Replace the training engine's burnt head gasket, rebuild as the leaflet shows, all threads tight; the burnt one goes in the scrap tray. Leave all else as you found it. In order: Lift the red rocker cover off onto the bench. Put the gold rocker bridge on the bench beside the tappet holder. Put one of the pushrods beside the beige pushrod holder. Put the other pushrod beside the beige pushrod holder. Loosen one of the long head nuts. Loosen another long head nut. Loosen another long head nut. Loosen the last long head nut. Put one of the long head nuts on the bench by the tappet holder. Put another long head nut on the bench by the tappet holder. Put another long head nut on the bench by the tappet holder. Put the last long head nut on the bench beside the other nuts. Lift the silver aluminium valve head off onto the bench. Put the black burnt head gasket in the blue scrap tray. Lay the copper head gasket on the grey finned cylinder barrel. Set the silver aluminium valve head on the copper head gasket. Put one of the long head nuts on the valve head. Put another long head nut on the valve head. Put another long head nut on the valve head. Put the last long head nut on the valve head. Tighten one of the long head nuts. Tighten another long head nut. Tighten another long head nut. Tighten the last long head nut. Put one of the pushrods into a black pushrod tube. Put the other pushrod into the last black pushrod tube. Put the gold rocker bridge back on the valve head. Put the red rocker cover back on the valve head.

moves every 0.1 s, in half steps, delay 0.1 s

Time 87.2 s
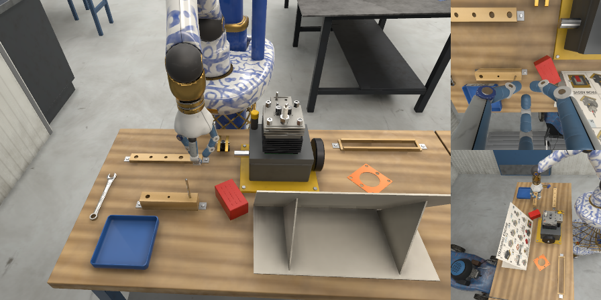C544 R476630391500600500583500445018t500483646i515508646m485509646e473528465

R585456568
R585458568
R588458567
R588456567
R587458569
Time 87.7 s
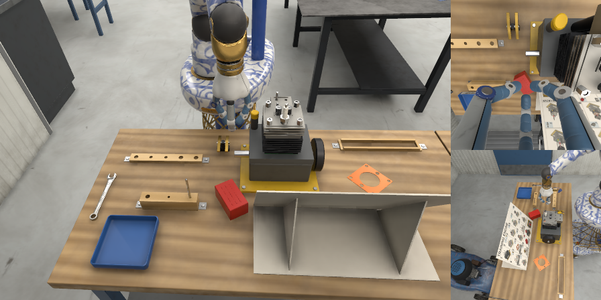C544 R498619408500600499583500445018t500483646i515508646m485509646e480520481

R588464570
R589470568
R581480563
R569488555
R549498539
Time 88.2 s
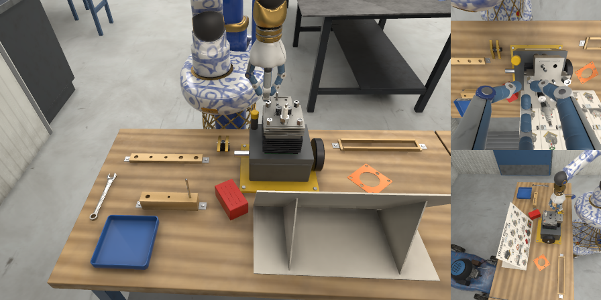C544 R518611424500600499583500445018t500483646i515508646m485509646e483517491

R528502523
R513504509
R505502503
hold
hold
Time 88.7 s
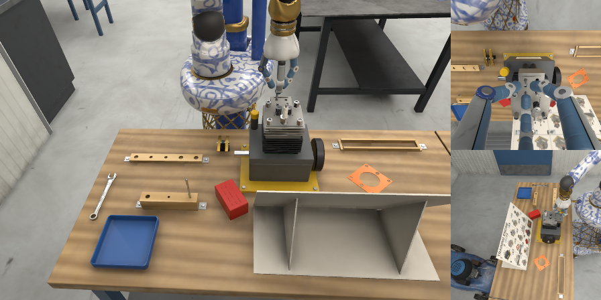C544 R526612430500600500583500445018t500483646i515508646m485509646e484517492

R498504499
R498512499
R498520499500498500500
R500524500
R500522500
